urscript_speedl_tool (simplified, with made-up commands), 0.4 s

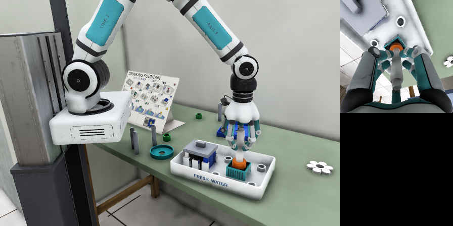R 212 384 745, 0 100 0, 84 0 -53, 32, tips 0 -24 146, 24 -7 146, 14 19 146, -14 19 146, -23 -7 146. Base. Camera 506, -1 34 94, 100 4 0

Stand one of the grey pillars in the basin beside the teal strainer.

speedl(in_tool([0.027, -0.016, -0.213, 0.00, 0.00, 0.00]), a=5)
rq_move(234)
set_thumb([0.000, -0.002, 0.001])
set_index([0.002, 0.000, 0.004])
set_middle([0.001, 0.002, 0.003])
set_ring([-0.001, 0.001, 0.003])
set_little([-0.002, -0.001, 0.003])
set_base([0.000, 0.000, 0.000])
